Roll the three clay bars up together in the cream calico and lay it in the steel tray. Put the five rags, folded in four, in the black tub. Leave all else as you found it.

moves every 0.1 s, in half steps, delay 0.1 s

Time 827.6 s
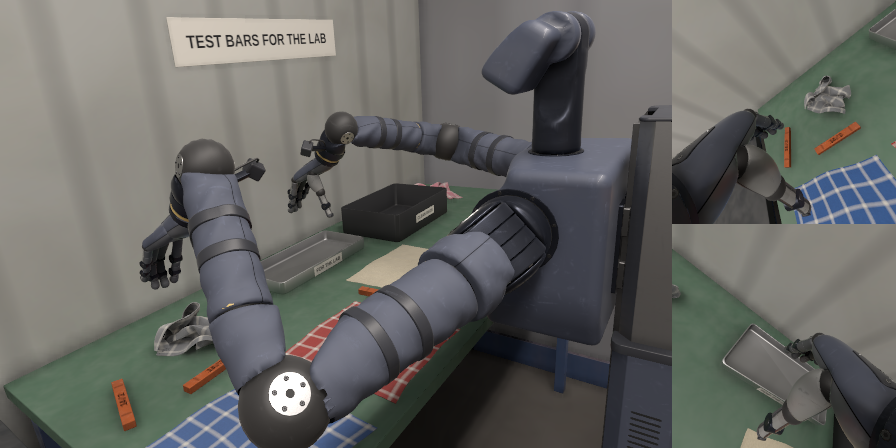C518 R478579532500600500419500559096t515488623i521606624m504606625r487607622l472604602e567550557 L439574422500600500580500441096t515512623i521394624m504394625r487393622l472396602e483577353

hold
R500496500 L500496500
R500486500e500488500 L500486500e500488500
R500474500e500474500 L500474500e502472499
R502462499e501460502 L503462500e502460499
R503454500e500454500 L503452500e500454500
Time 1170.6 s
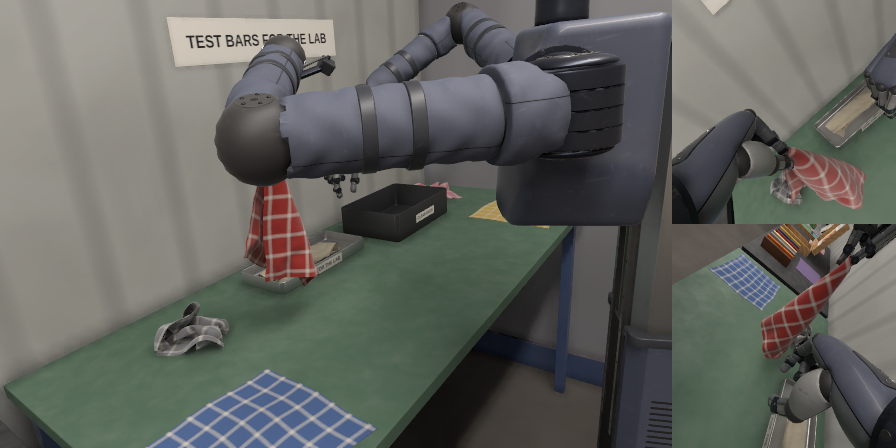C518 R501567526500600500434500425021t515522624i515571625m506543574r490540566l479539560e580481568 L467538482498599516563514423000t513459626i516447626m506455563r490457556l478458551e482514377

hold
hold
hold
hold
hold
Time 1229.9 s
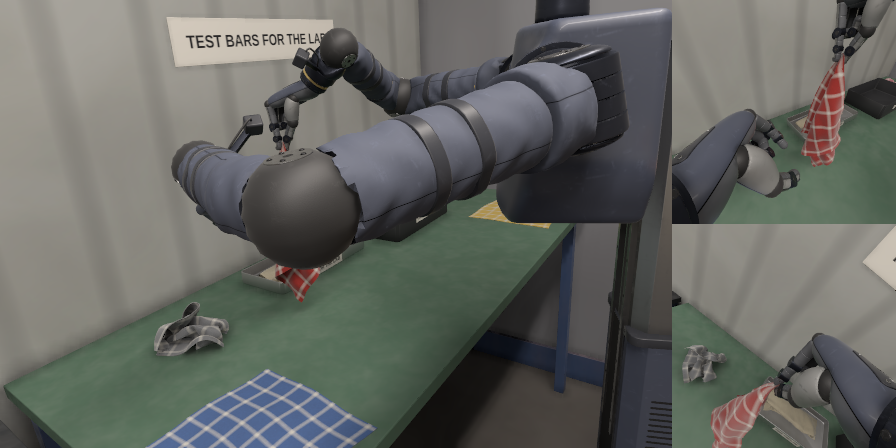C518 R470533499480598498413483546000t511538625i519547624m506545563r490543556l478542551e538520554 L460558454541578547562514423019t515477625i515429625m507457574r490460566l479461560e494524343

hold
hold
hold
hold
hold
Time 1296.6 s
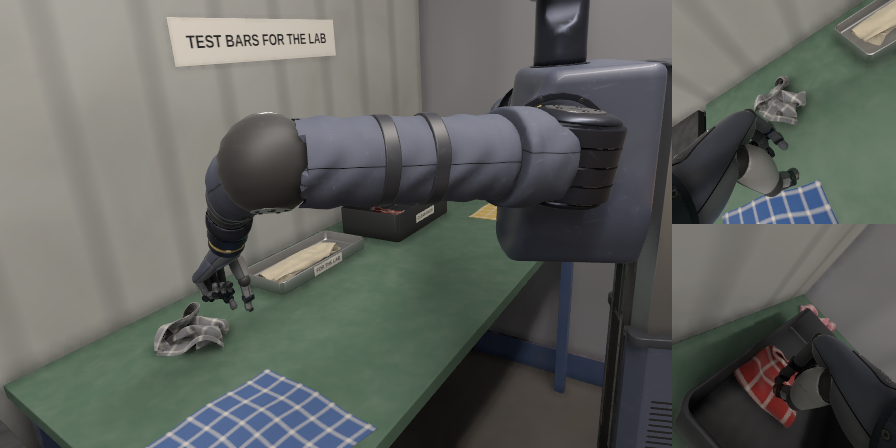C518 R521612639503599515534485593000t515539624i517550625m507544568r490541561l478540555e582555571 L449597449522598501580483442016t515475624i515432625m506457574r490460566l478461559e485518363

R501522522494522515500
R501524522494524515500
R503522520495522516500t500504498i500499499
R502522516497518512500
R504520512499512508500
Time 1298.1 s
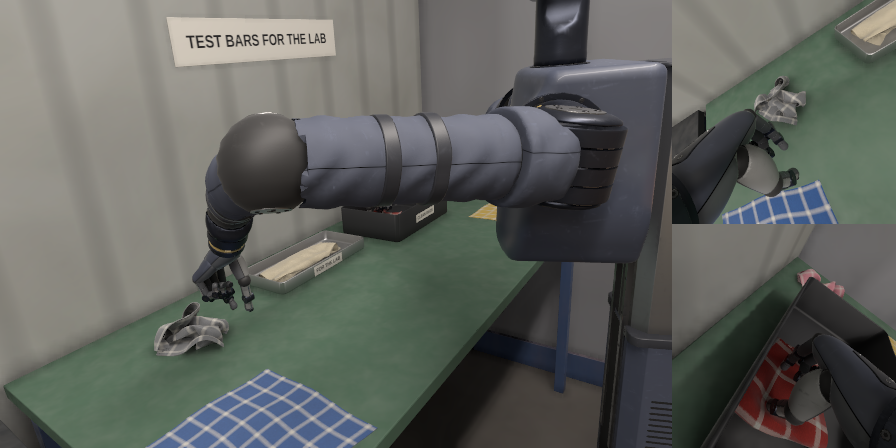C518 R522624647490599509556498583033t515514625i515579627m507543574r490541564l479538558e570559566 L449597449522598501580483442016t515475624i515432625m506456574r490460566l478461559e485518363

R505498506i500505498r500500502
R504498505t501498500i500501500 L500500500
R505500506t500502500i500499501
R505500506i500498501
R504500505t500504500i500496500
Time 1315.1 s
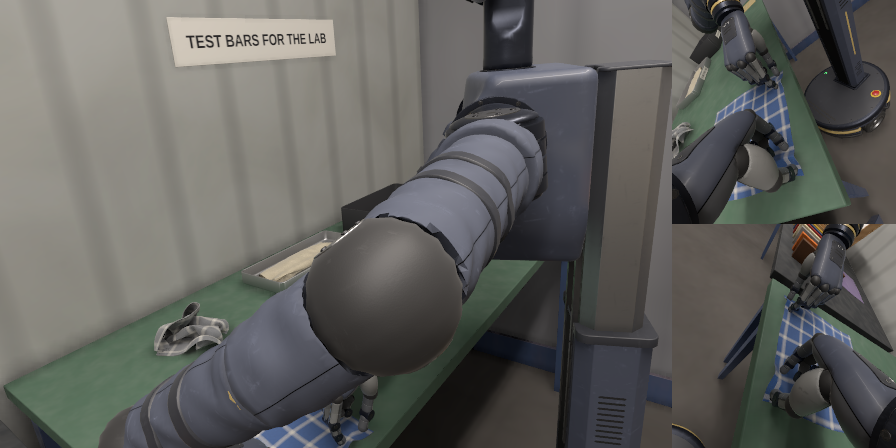C518 R497626397499600499419499441012t515529624i515569626m506543574r490540566l479539559e522590493 L466626363500600500450501413009t515469625i515433626m506456574r490460566l478461559e507532318

Rt500503500i500498500 Lt500495500
Rt500503500i500499500 Lt500495500
Rt500503500 Lt500495500
Rt500503500 Lt500494500
Rt500503500 Lt500494500
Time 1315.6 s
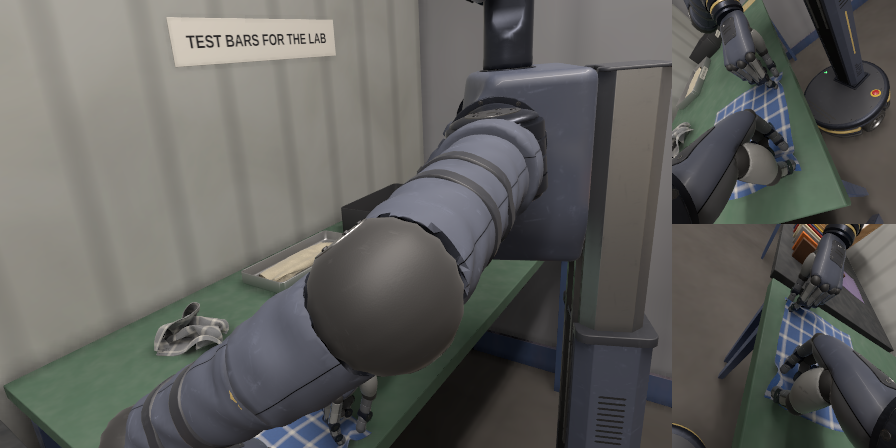C518 R497626397499600499419499441008t515533624i515570626m506543574r490540566l479539559e522590493 L466626363500600500450500413002t515462625i515433626m507456574r490460566l478461559e507532317

Rt500503500 Lt500494499
Rt500503500 Lt500495499
Rt500503500 Lt501498499i501505499
Rt500503500 Lt501495498i501510498m500500498r500500498l500500499
Rt500503500 Lt501492496i502513496m500500497r500500497l501500497
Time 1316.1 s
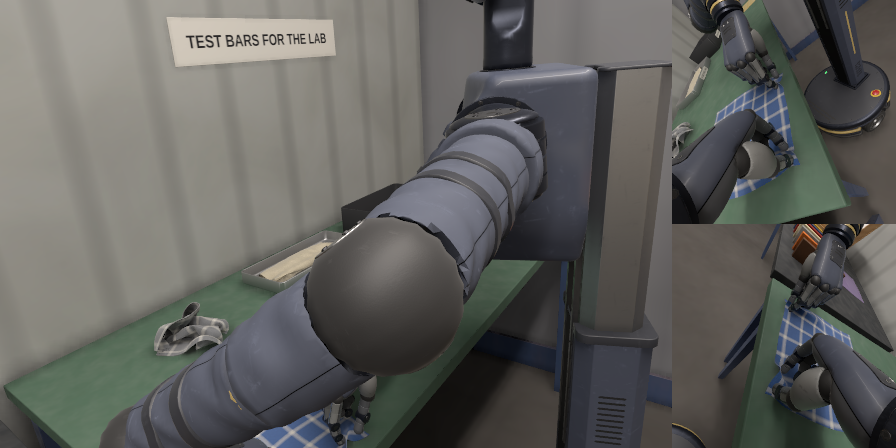C518 R497626397499600499419499441004t515538624i515570626m506543574r490540566l479539559e522590493 L466626363500600500450501413000t515454624i515433626m507456574r490460566l478461559e507532318

Rt500503500 Li502513497m500500497r500500497
Rt500504500 Lm500500497r500500497l501499497
Rt500504500 Lm500500497r500500497
Rt500505500 Lm500500497r500500497l500500498
Lm500500497r500500497l500500498
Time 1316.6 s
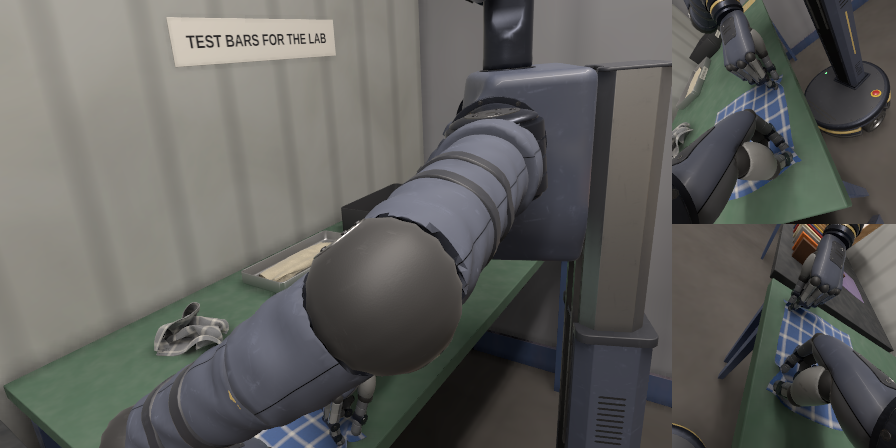C518 R497626397499600499419499441000t515543624i515571626m506543574r490540566l479539559e522590493 L466626363500600500450501414000t516451622i516436625m507456569r490460562l479460555e507532318

Rt500503500 Lm500500497l500500498
Rt501501499i501494499 Lm500500497r500499497l500499498
Rt501505497i501490498m500500498r500501499l500501499 Lm500500497l500499498
Rt501510496i502484496m501500497r500500497l500500497 Lm500499498
Rm501500497l501500497 Lm500499498r500499499l500499499
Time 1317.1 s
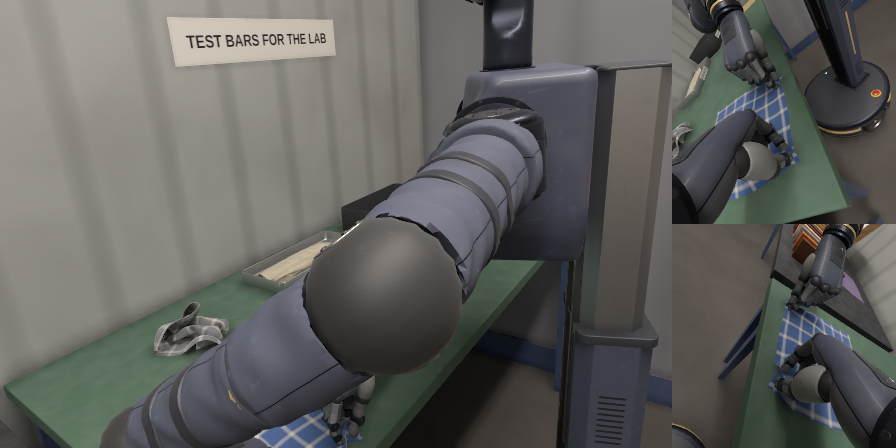C518 R497626397499600499419499441000t516548623i515570626m506543574r490540565l479539559e522590493 L466626363500600500450501414000t516451622i516436625m507456565r490459557l479459552e507532318

R499504498m500500497r500500497l501500497 L499508496
R499504498m500500497r500500497 L500508497r499499499
R496504498m500500497r500500497l500500498 L502508499r499499499
R495504496m500500497r500500497l500500498 L501508502r500498499
R495504496m500500497l500501498 L502508503i501509497
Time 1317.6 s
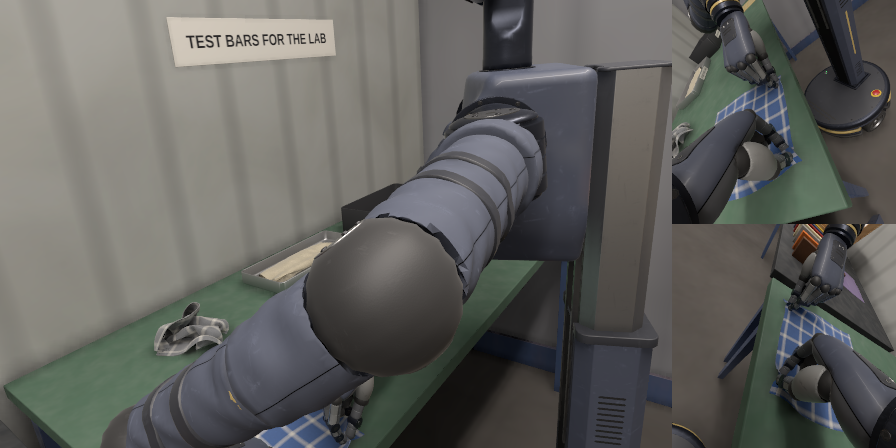C518 R496626397499600500419499441000t516551623i515564625m507544569r490540561l479539555e522589492 L466627363500600500450500413000t516452622i516438625m507455563r490458556l478458551e507532317

R493504498m500500497r500501497l500501498 L504508505r500499500
R492504496i501491498m500500497 L505506504
R492504496l500501499 L505506504
R493504498m500501498r499501499l500501499 L502506503
R494504499 L502506503
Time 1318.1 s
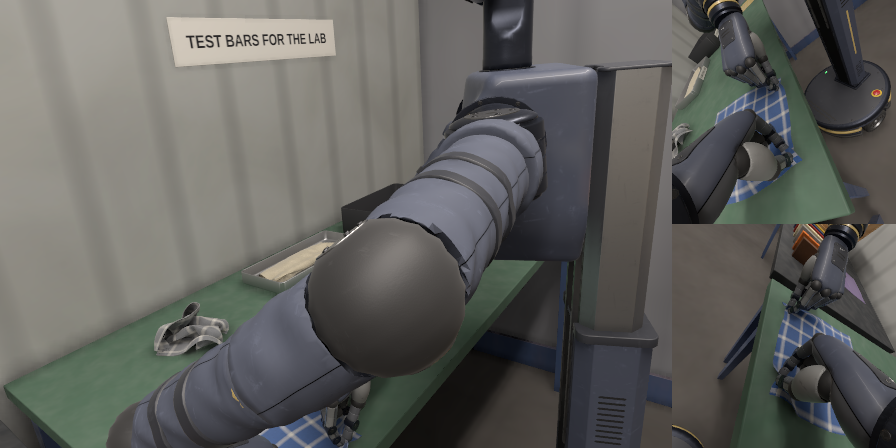C518 R495626396500600500419499441000t516550623i515563625m507544564r491541557l479540552e522589491 L467627364500600500450500413000t516453623i516439624m507455563r490457556l478458551e507532317

Rr499501499l500501499 L502506503
R497504500r500502499
R497504500m500500499
hold
hold
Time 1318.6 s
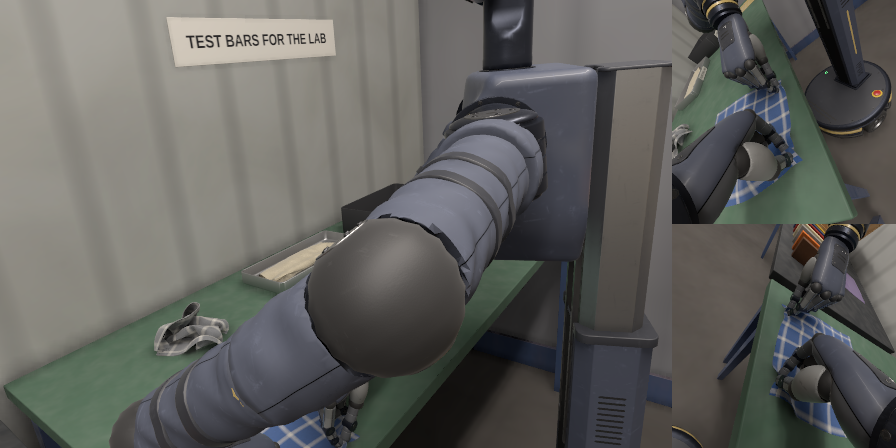C518 R494626396500600500419499441000t516550623i515563625m507545563r490543556l478542551e522589491 L468627365500600500450500413000t516453623i516439624m507455563r490457556l478458551e507532317

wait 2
R497496502 L498498501
R494488505 L497490502i501507498
R492478506i501493498 L495480506
R492472509 L492474509t500494498
R490470513 L488468511
R488468517 L484466512
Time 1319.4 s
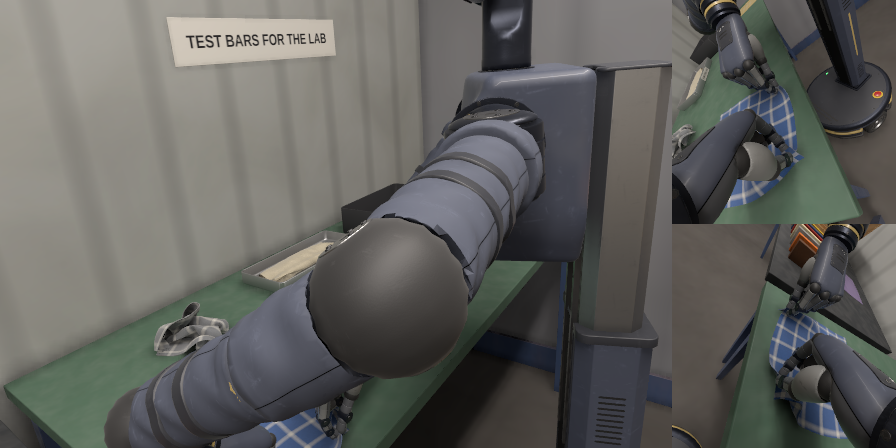C518 R493622397500600500419500441000t515550623i515563625m507545563r490543556l478542551e520588491 L466623366500600500450500413000t516452623i515438625m507455563r490457556l478458551e508531317

R483464520e480484517 L477464512
R481462524e477480520 L474462515
R482462526e472472523 L472462516t500495498
R484462525t500506498e468462527 L475464514
R487470522e471464524 L478470511
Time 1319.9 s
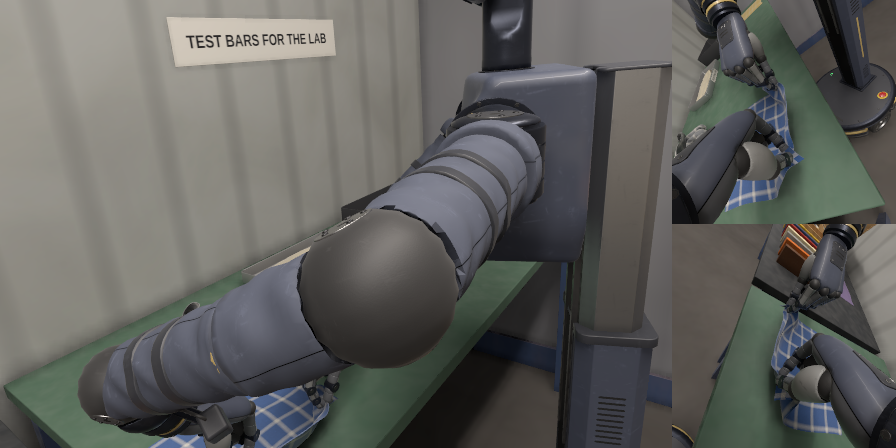C518 R489613402500600500419500441000t515550623i515563625m507545563r490543556l478542551e515583496 L460613369500600500450500413000t516452623i515438625m507455563r490457556l478458551e506530318

R489478516t501506498e479472518 L483478510
R494488509e487484510 L492488506
L498496501
hold
hold
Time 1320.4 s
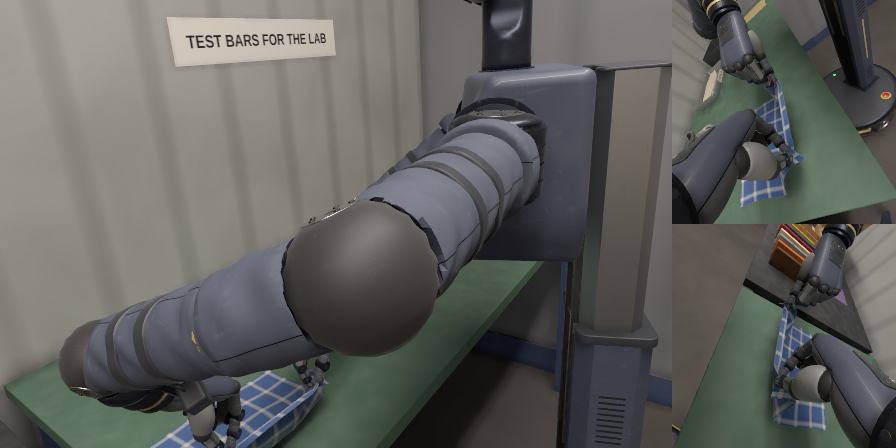C518 R486608406500600500419500441000t515549623i515563625m507545563r490543556l478542551e510577500 L457608372500600500450500413000t516452623i515438625m507455563r490457556l478458551e504529319

hold
hold
R490488510499500498500e487480512 L489486508
R478472521e472458526 L477472520499500498500
R469462528498500497500e463438538 L467462530498500497500e467484520
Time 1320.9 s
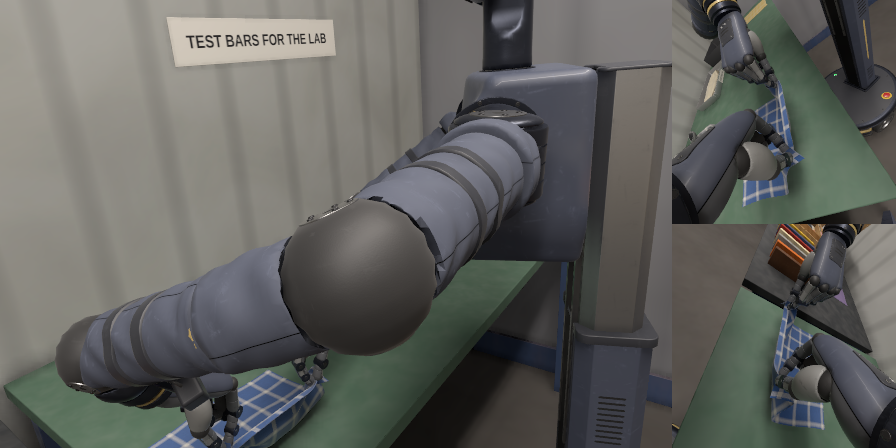C518 R485606407500600500419500441000t515549623i515563625m507545563r490543556l478542551e509575501 L455606373500600500450500413000t516452623i515438625m507455563r490457556l478458551e504529319

R464460532496500495500e464430542 L465460534496500495500
R464464535496500495500e473436540 L464464532496500495500
R468474531496500495500e488462537 L467476530495500496500
R470494527495500494500e501490532 L470494527494500495500
R471512524492500493500e508506531 L472512526492500493500
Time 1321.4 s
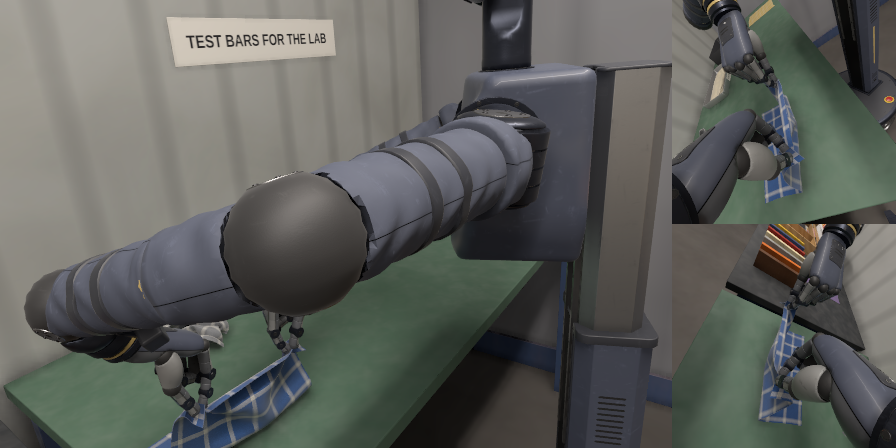C518 R476597415504600496419501441000t515549623i515563625m507545563r490543556l478542551e502560511 L446598381504600496450499413000t516452623i515438625m507455563r490457556l478458551e494525326

R474528525490500490500 L474528525491500492500
R475536524489500488500 L475536524490500490500
R477538522490500490500 L476536521490500490500
R480536520490500490500 L477534520490500490500
R480530517492500489500 L480530517491500492500
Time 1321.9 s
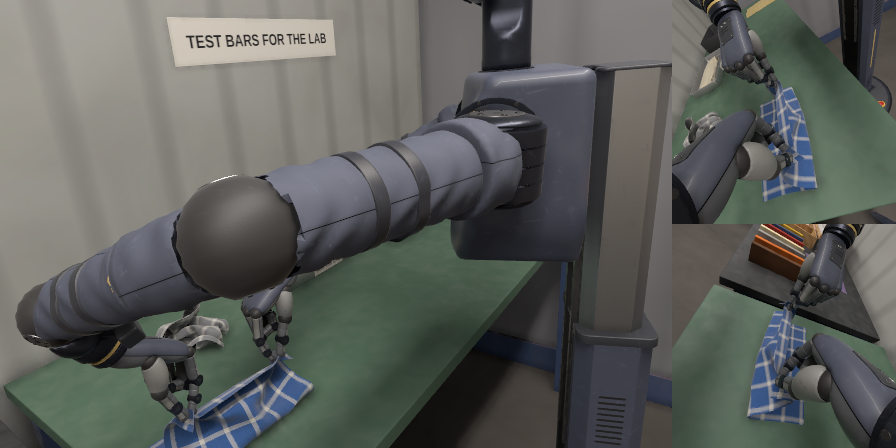C518 R469605421513598488420504441000t515549623i515563625m507545563r490543556l478542551e505564519 L440606387514598487450496414000t516452623i515438625m507455563r490457556l478458551e482527338

R479524518493500490500 L480526517491500492500
R480520517491500492500 L480522517491500492500
R483522518491500492500 L483520518492500493500
R485522516493500490500 L484520515492500493500
R484518515493500490500 L482518513491500492500
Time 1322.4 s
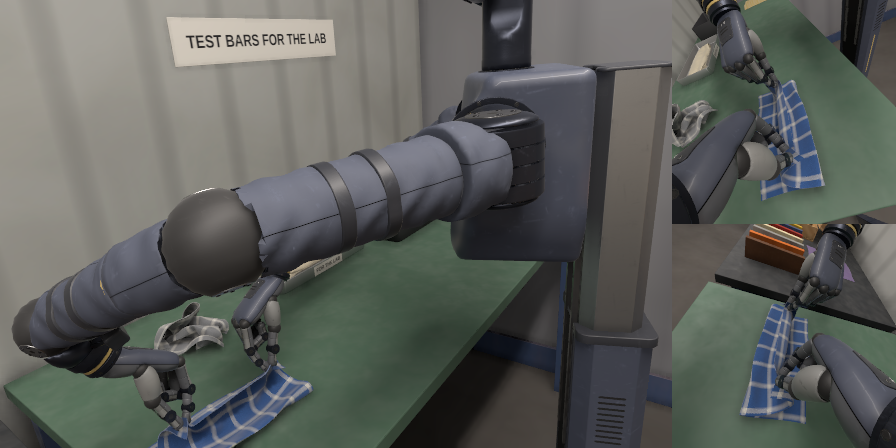C518 R465612426522595480420506440000t515549623i515563625m507545563r490543556l478542551e508568522 L435612391522596480449494414000t516452623i515438625m507455563r490457556l478458551e474532351

R484518515491500492500 L482518513491500492500
R485520514491500492500 L484518515491500492500
R486520515489500488500 L486520515489500488500
R487520512488502487500 L487522512488500487500
R487520512488502487500 L487520510488500487500
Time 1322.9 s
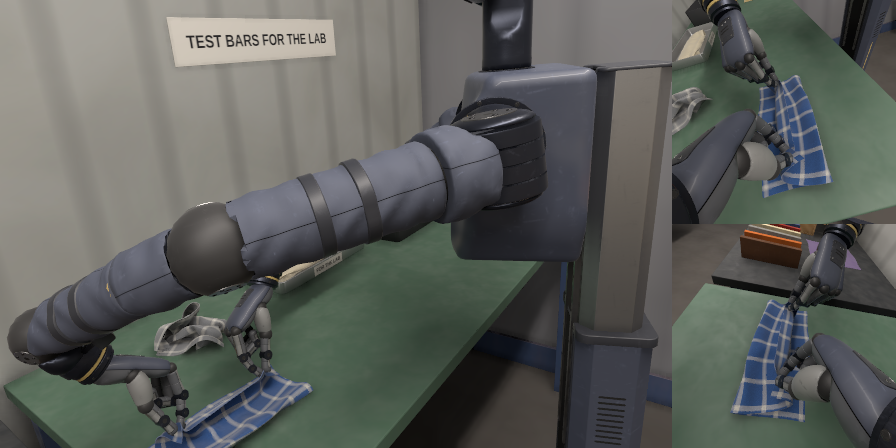C518 R461617429531591472421509440000t516549623i515563625m507545563r490543556l478542551e510570524 L431617394531591472449491415000t516452623i515438625m507455563r490457556l478458551e468539366

R492516509492500489500 L490516510489500488500
R495508506495500494500
hold
hold
hold
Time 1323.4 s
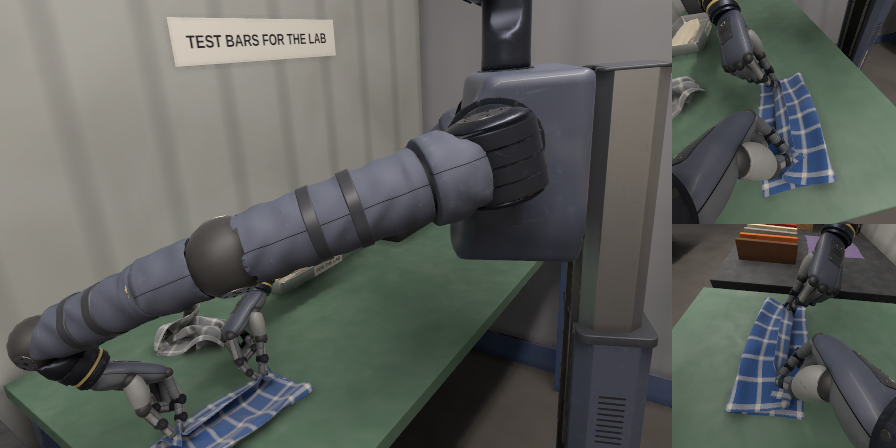C518 R459620431537586466421511440000t516549623i515563625m507545563r490543556l478542551e512573523 L430620396537587467448489415000t516452623i515438625m507455563r490457556l478458551e466547381

hold
hold
Li501507498
Rt500499500i501496499m500500502r500499502l500499501 Lt500502500i501504499m500500502r500501502l500501501
R501498502t499485501i500502500m500499504r500499503l501498505 L499500498t499514501i500498500m500501507r500501504l501501503
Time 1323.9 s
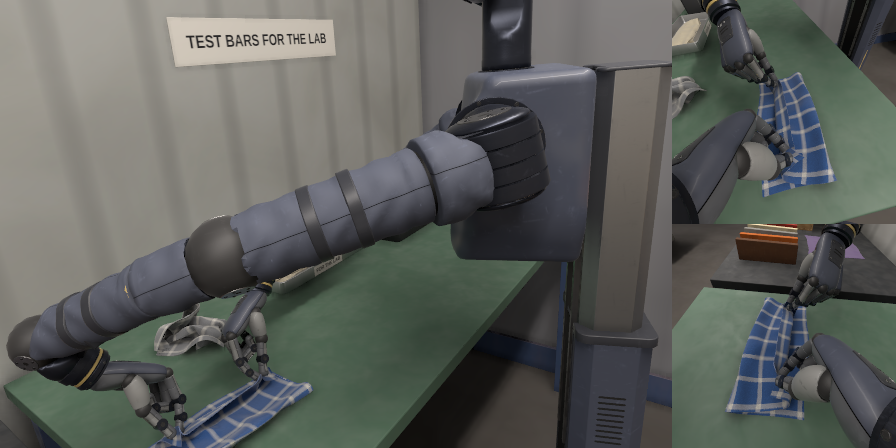C518 R459620430537587467421511440000t516549623i515563625m507545563r490543556l478542551e512573523 L430620396537587466448489415000t516453623i515438625m507455563r490457556l478458551e466547381

Rt499476501i499506500m500499509r500498508l501497506 Lt499522502i499493501r500503507l501502507
Rt499478500i499507501m500499506r500499505l501498506 Lt499520501i499492501m499501508r500502507
Rt500487500i500504501 Lt500511500r500501505l500501504
Rt500496500m499500502r500500502l500500503 Li500499500
Rl500500501 Lm500499502r500500502l500500501
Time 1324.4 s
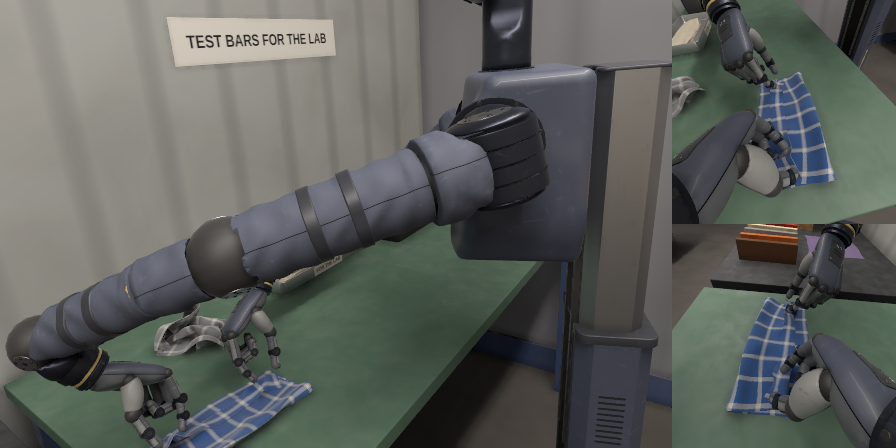C518 R459620431537587467421511440017t515525624i515570626m507543570r490541563l479539558e512573523 L429620396537587466448489415016t515475624i515430626m506457573r490460565l479460558e466548381

Rm500500502r500500502l500500501 Lr500500501
R501500502m500500502r500500502 Lm500500501
Rm500500502 L497498500
R502500503r500499501
L497500500
R502498506 L496500498
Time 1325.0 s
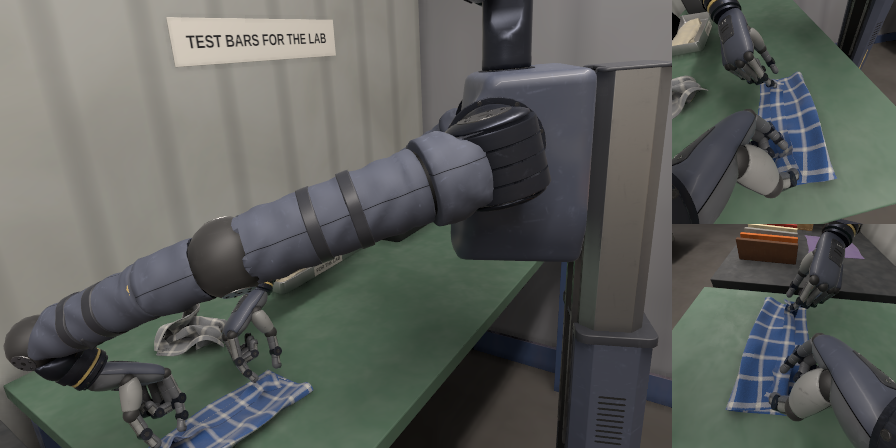C518 R460620431537587467421511440017t515524624i515570626m506543574r490540566l479539560e512573524 L429620395537587467448489415017t515476624i515431626m506457574r490460566l479460559e466548382

R502498506 L496498498
R502498506 L496498498e504526542
R504498505 L496496498e509532558
R505494506501500502500 L499496496502500499500e505510526
R504488509502500503500e498488517 L489484496502502503500e496484481
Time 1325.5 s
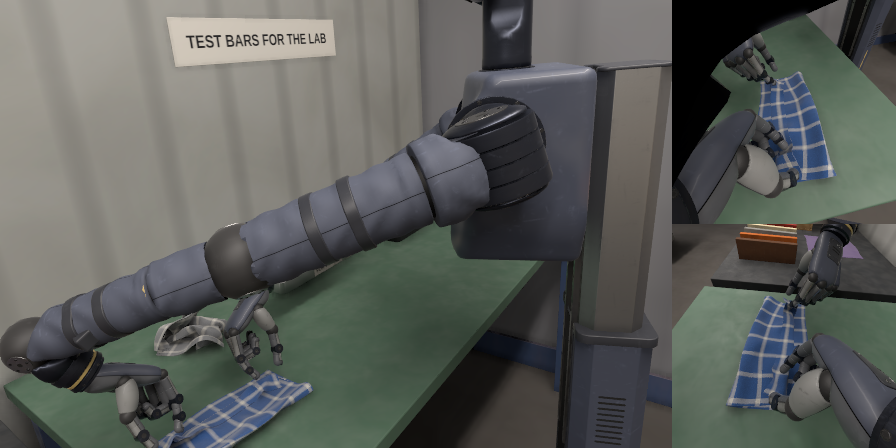C518 R460619433537587467421511440017t515524624i515570626m506543574r490540566l479539560e512572525 L428620395537587467448489415017t515476624i515431626m506457574r490460566l479460559e468553391

R506478511505500506500 L487480490504500505500e493472460
R510472513506500508500 L485476486506500508500e491466454
R512472513508500507500 L486472488509500508500
R512472516509498508500t500496500i499503500 L490470490509498508500
R515470514508496511500t500492500i499508500 L493466488510496510500
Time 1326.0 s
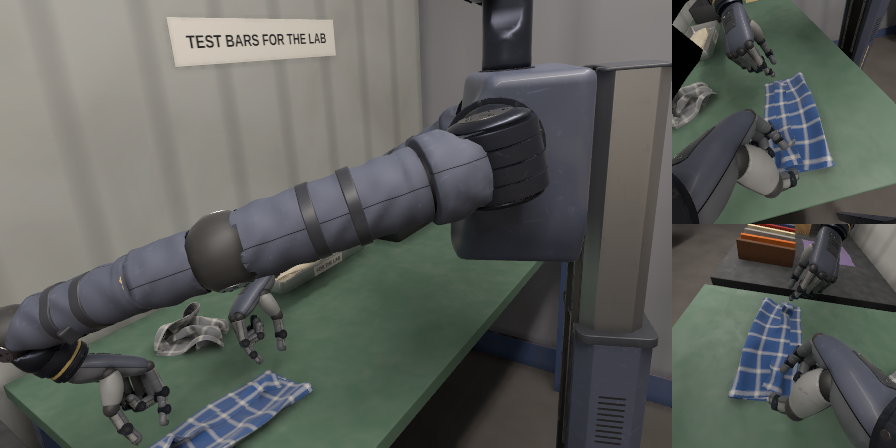C518 R462613436531591471420509440017t515524624i515570626m506543574r490540566l479539560e512569530 L424613392532591472448491415017t515476624i515431626m506457574r490460566l479460559e466546382

R520470510510494513500i500507500 L497464482511492512500
R525468506512492516500 L501460482512486513500
R528468504513490518500 L504458482515480514500
R530468503512488519500 L506458481515478514500
R530472503512488519500 L507460482512478513500
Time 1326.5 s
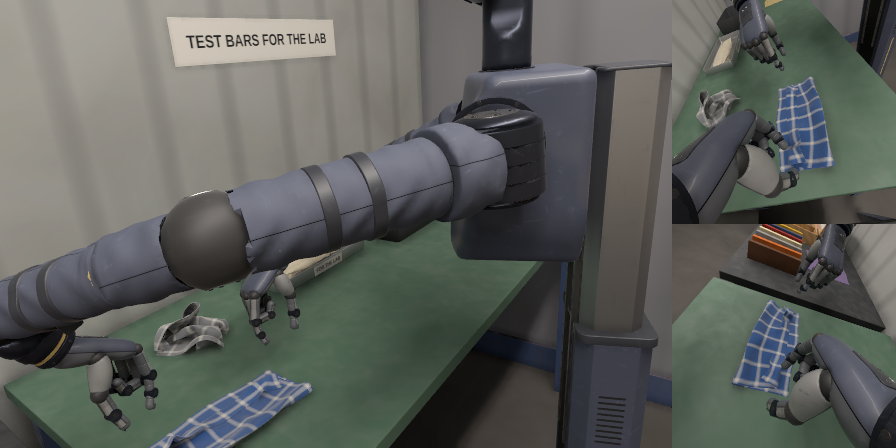C518 R468605439519597483424504435029t515517624i515577626m506543574r490540566l479539560e512564535 L423603389523596485460496408017t515476624i515431626m506457574r490460566l479460559e470535359

R527478502509490516500 L505466486511482512500
R520482503506494511500 L503476490509486508500
R511490502504496505500 L502488496505492504500
R503498500501498502500 L502496499501496502500
hold
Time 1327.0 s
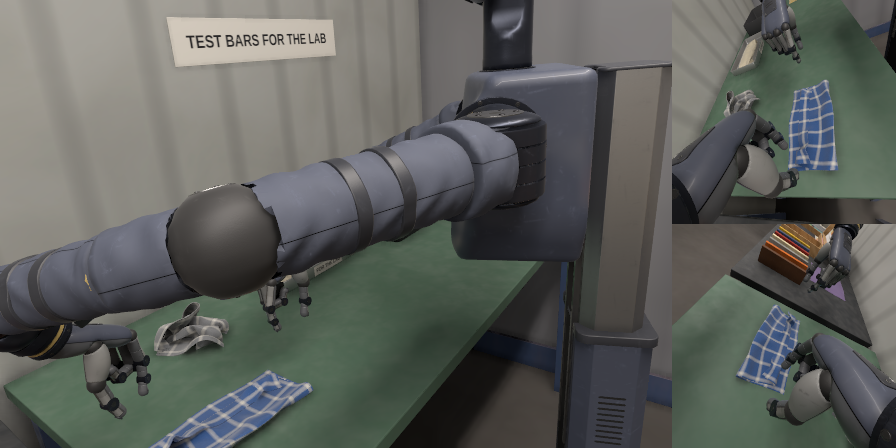C518 R473600439510599490428500431029t515517624i515577626m506543574r490540566l479539560e511560538 L424597386517598495472500404017t515476624i515431626m506457574r490460566l479460559e477530345

L500500500500500500500
hold
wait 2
L501500502
hold
hold
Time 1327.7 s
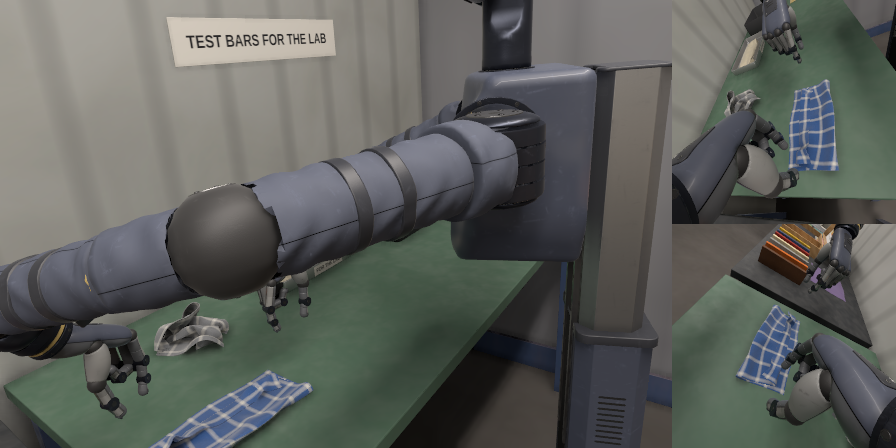C518 R472600439510599490428500430029t515517624i515577626m506543574r490540566l479539560e511560538 L424597386517598495472500404017t515476624i515431626m506457574r490460566l479460559e478530344

hold
R500504493505500506500t501506500i500494500 L507504502503502508500t500496501i500506500
R496510485510500510500 L512512503508506514500
R495512476514500515500t500506500i500494500 L517518500509508518500t500495500i500506500
R494514472516502518500t500504500i500493500 L520520500511510522500t500494500i500506500
R494518469518502521500t500504500i500493500 L522522503514510525500t500494500i501506500e534504459
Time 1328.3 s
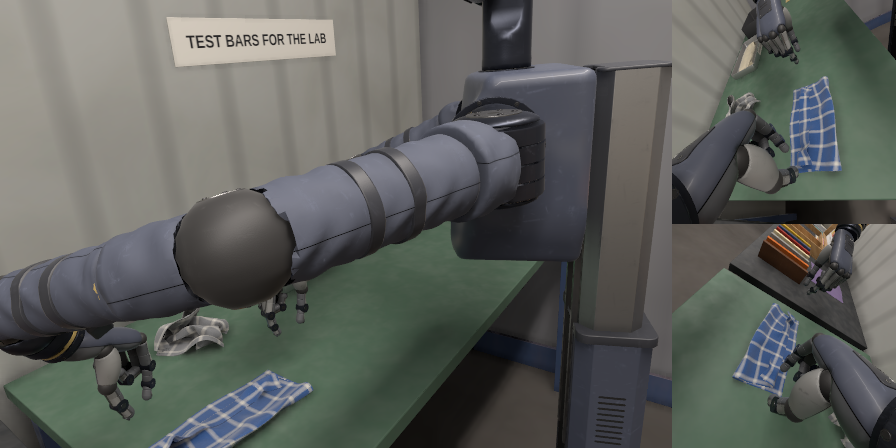C518 R471602437503600496428499431020t515522624i515572626m506543574r490540566l479539560e509561534 L426599387508600499469501405010t515472625i515436626m506457574r490460566l479460559e481530339

R492520469520502523500t500504500i500493500 L525524504516510528500t500495500i501507500e540500457
R490522467521502524500t500504500i500493500 L525524504517510530500t500494500i501507500e543510458
R492522466521502524500t499505500i500493500 L525526504517510530500t500494500i501507500e540512463
R494524465521500524500t500505500i501493500 L527530502518510527500t500494499i501505499
R490522467520502523500t500505500i501493500 L524530502519510526500t500494499
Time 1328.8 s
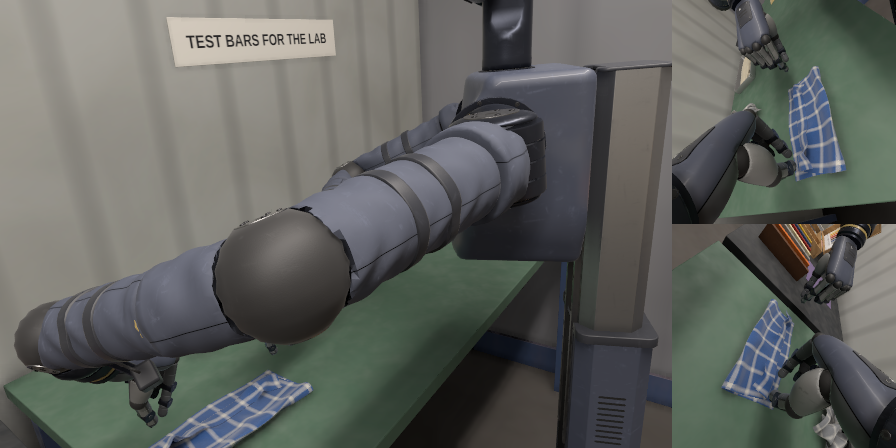C518 R468608429482597514427497431009t515528625i515561626m506543574r490540566l479539560e504562519 L432606388483598513459505409000t515463625i516446626m506457574r490460566l479460559e492532328

R493524470518502521500t500505500i501493500e500516443 L522530503518510524500t500495498i500505498
R494524472516502521500t500505500i501494499e510532447 L521530502517508522500t500495499i500502500m500500499r500500499l500500499
R495524476514502519500t500505500e517540452 L518528501514506519500t500496499i500501500
R496526481514500515500t500505500e518540461 L515528504511506514500t501494499i501502500
R496524485510500510500t500506500e517532472 L510526503508504511500t501493498i501505498m500500498r500500498l501500499
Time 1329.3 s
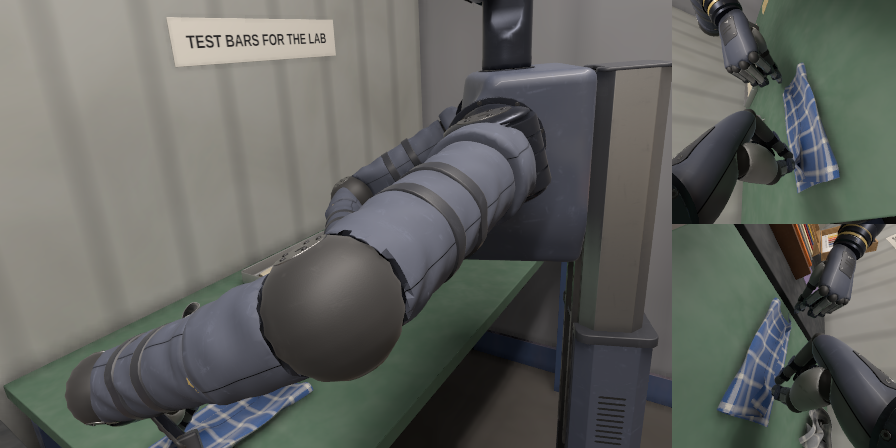C518 R465614422465588530427494432000t515536625i517549625m506543574r490540566l479539560e505568505 L437614389464589530450509414000t515461625i517449626m506457573r490460565l478460558e500536322

R498524491505500506500t500507499e517526482 L507526502506502508500m500500497r500500497l501500498
R500524497t500503499i499500500e517524492 L504526502m500500497l500500498
R498524501e516524498 L500526503t501495498m500500497r500499498l500500498
R496526505t500504498i500497499r500500499e517524500 L498526504r500499498e493520508
R496526505500500500500t501506498i501495498m500500498r500500498l500501498e518524501 L497524502i501505499e496522508
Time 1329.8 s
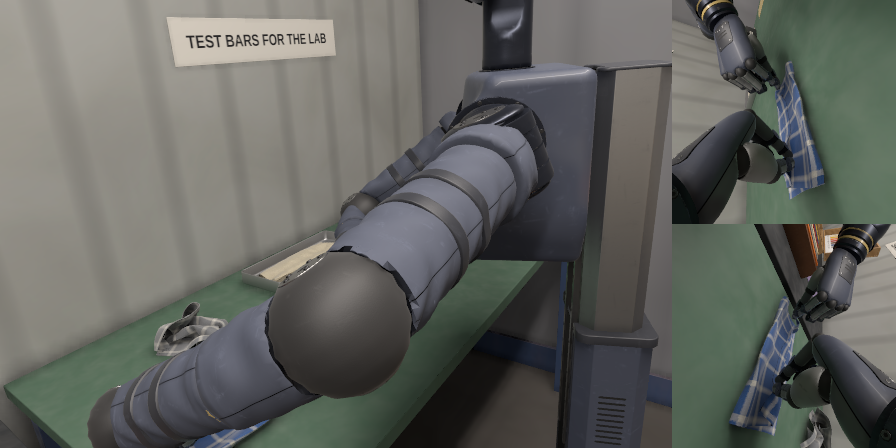C518 R465620419460585535427494432000t515538625i517551625m506543574r490540566l479539560e509576500 L438621390460585535448510415000t515459624i517448626m506457570r490460562l479460556e500539323

R496520505m500500497r500500497l501500498e516522501 L497520502e495518506
R495514504m500500497r500500497l501500497e514518502 L496514505t501496499e495514506
R494508505m500500497l500501498e512516503 L495506506e495512506
R493504508r500501498l500501498e512514503 L490502507i500504498e495510506
R490500510m500500498e511512504 L490502510t500496498e493512508
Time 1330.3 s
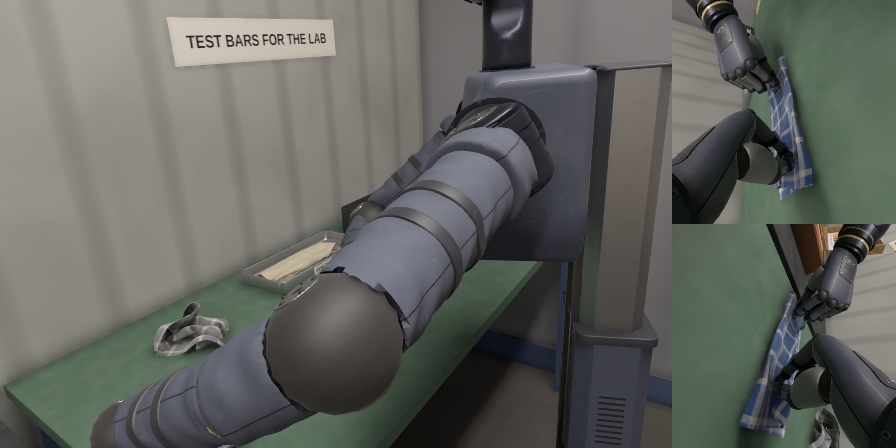C518 R463625421460585535427494432000t515539624i517550625m506543570r490540563l479539556e513581500 L437626391460585535448510415000t515460624i517449626m506457569r490459561l479460555e499543324

R487500512t501504499i501496499r500501499e508510507 L488502511e492512509
R485502514 L487502512i501504499e490512510
R485502514 L485500514e488512511
R485500514t500506498i501491497 L485500514i501504499
R487500512t501511496i502487494m500501499r500501498l500501499 L484498512500500500500i501506498
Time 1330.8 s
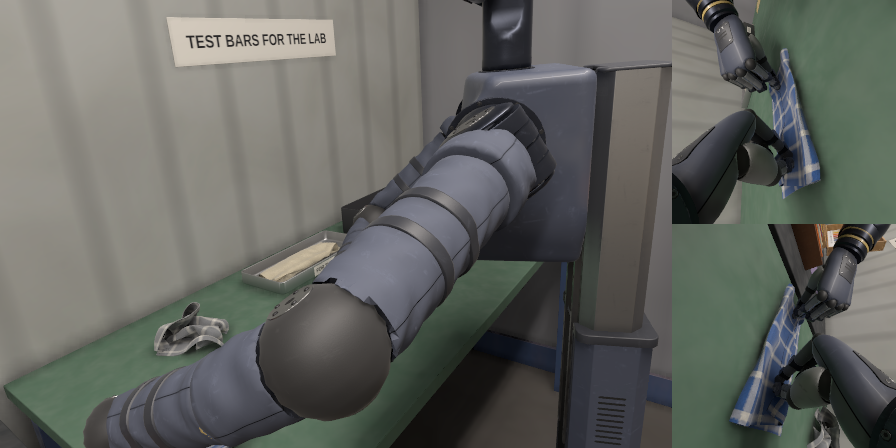C518 R460626424460585535427494432000t515539624i517551625m506543568r490541561l479540555e515583503 L433626394460585535448510415000t514459624i517448626m506457569r490459561l479460555e496546327

R487498512t501512496i502485494m500500497r500500497l500501498 L485498514t501492498i501510496
R487498510499500498500r499500497 L487498512499500498500t502488496i502514494m500499498r500499498l500499498
R492498506m500500497r499501497l500501498 L492498506t502487496m500500497r500500497
Rl500501498 Lm500500497r500499497l500499498
Rm500501498r500501498 Lm500500497l500499498
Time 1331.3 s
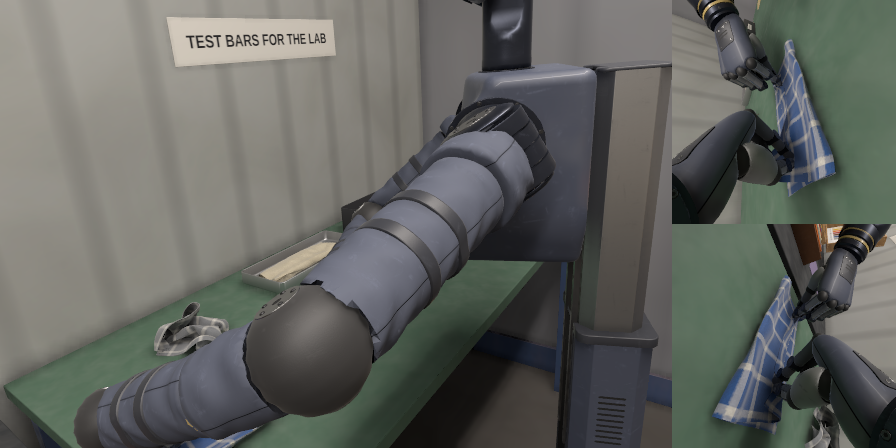C518 R456625426461585534427494432000t515539624i521547624m506544565r490542558l478541553e514582505 L430626397461585534448510415000t514459624i519450625m506456567r490459559l479460554e494548330

Rr500501499l500500499 Lt502487496i500513495r499499498l500499498
Rm500501499 Lm500499498r499499498
hold
hold
R496498505496500498500 L495498506498500497500
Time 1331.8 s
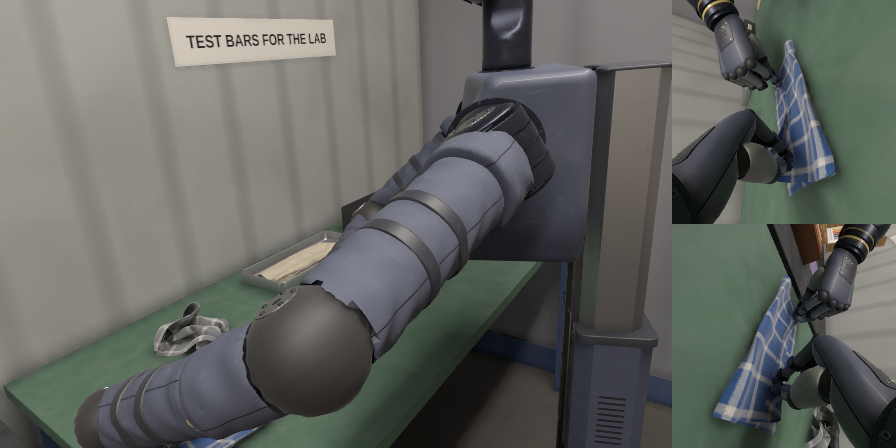C518 R456625426461585534427494432000t515539625i521547624m506545563r490543556l478542551e514582505 L430626397461585534448510415000t514459624i517450625m506455563r490457556l478458551e494548330

R490498510494500495500 L488498511495500494500
R485498514494500492500 L484496515492502493500t502491497i501507497
R485496514493500490500 L482496513491500492500t502490497i502511496m500500501r500500501
R487496512491500492500 L485498514492500489500t502487496i502514495
R487498512491500492500 L485498514493500490500m501500500r500499500
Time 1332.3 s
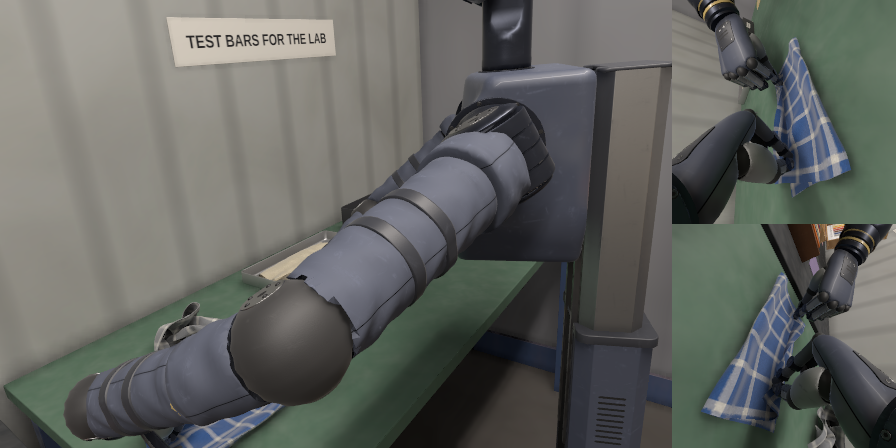C518 R454625429466589530427495432000t515539625i521547624m506545563r490543556l478542551e514581507 L427625400466589530448509415000t514459624i517449625m506455563r490457556l478458551e489548333

R485498514492500489500 L485498514491500492500m500500499
R484498515490500487500 L484498515490500490500
R482500516489500488500 L482500516488500487500r500500499
R482500516488500487500 L482500516486500485500
R484500515488500487500 L484500515488500487500
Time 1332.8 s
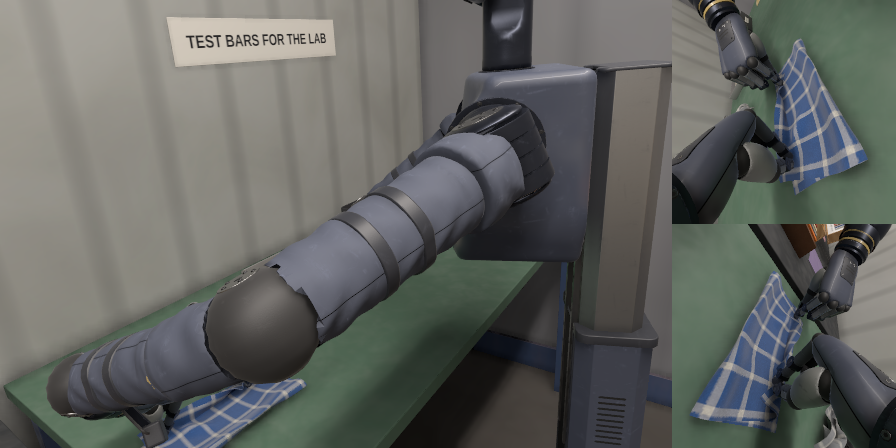C518 R450625432475594522426496433000t515539625i521547624m506545563r490543556l478542551e513580512 L423625403475594522449507414000t513459625i517450625m506455563r490457556l478458551e482548341

R484500515488500487500 L485500514488500487500
R488502511490500487500 L488500511489500488500
R489498508492500489500 L490498510491500492500
R492494506492500493500 L492496506494500492500
R495488504494500495500 L494490505495500494500
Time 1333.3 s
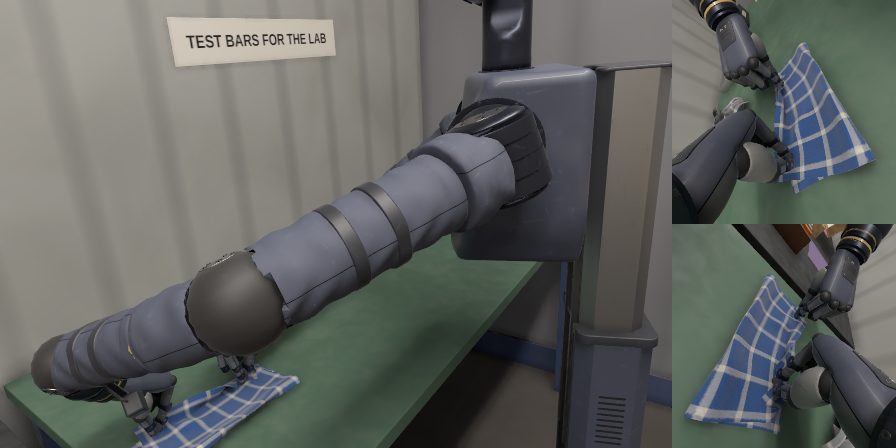C518 R447625435486598512426498433000t515539625i521547624m506545563r490543556l478542551e513578514 L420626406486598512449503414000t513459625i517450625m506455563r490457556l478458551e476547351

R498482504496500495500 L497482502495500496500e490484510
R498476504496500495500 L498476504495500496500
R500474503496500495500 L498470504496500495500
R500472503496500495500i499489495 L500470500496498495500
R507468502496500495500t501504498i497497498m500499502r500499502l501499501 L501468494496496495500t503495498i501505498m500500502r500501502l500500501
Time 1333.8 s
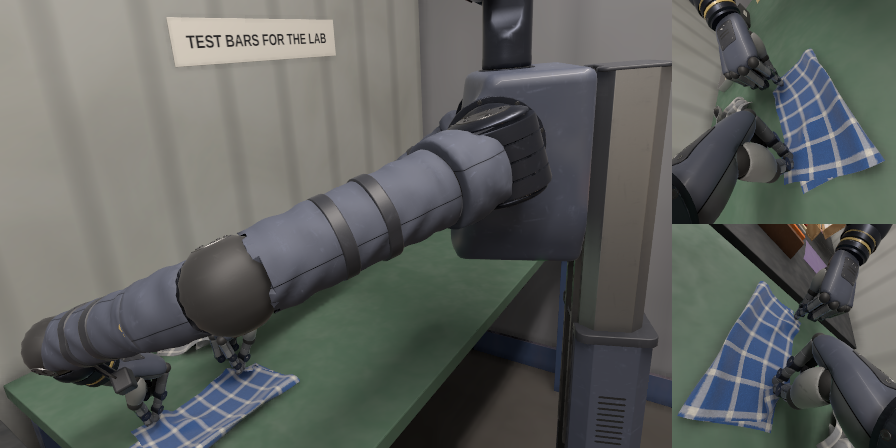C518 R446620436491599508426498433000t515539625i521547624m506545563r490543556l478542551e512576516 L419621407491599508450502414000t513459625i517450625m506455563r490457556l478458551e474544355

R518468504494498495500t500489500i495513502m500500506r500497504l501498505e496488521 L502464486495494494500t502509499i499489501m500501507r500501504l501502505
R533464508492498493500t501479500i494528502m500498508r500498508l500499505 L504458475494490492500t501518499i498479501m500501507r500503507
R547462512493496490500t501479500i497527501m500499508l500499503 L506452465493486490500t501518500i499480500m500500506r500502507l501502506
R555460514493496490500i498519499m500500502r500500504l500500502 L509452456494482489500i499487499m500500502e515468466
R561460514493496490500m500500502r500500502 L510452453494480489500m500500502l500500502
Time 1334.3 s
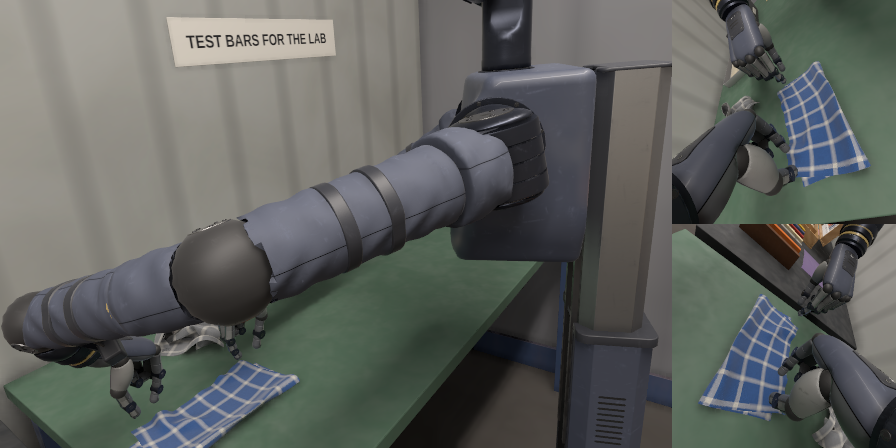C518 R453611437497600502427499432020t515521624i517570626m506543571r490540564l478540556e512573522 L420610402497600502457501410015t515474624i516433626m506456570r490460563l479461557e475539350

R561464514494494492500m500500502r500500502l501500502 L510454453496480491500t500501500i499498500m500500502r500500502l500500501
R555468514494494492500 L508458457496482491500m500500502r500500501l500500501
R544474509494496492500 L506466465497484492500m500500502
R533480508l500500501 L504474475498488494500i500501500
R518488504498498497500 L502486486
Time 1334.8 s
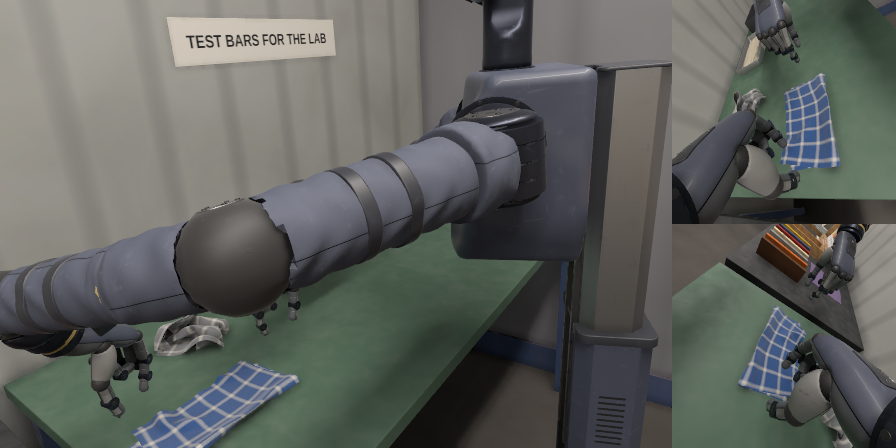C518 R468602440503600496430499429030t515516624i515578625m506543574r490540566l479540558e516573531 L422599390505600498473500404022t515478624i515427625m506456573r490460566l479461559e480532341

hold
L500500500
hold
R500502500
R494514499501498502500
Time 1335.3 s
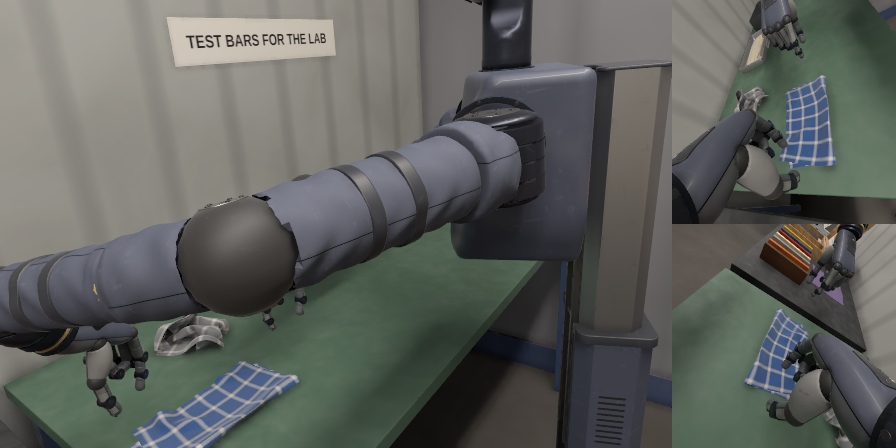C518 R470600441505600495431500428030t515516624i515578625m506543574r490540566l478540559e516573532 L422597388507600498475500403021t515478624i515427625m506457574r490460566l479461559e481532340

R485528496502496503500
R476540495502494503500
R472548496502494503500
R471552494501494504500
R471552494502492506500
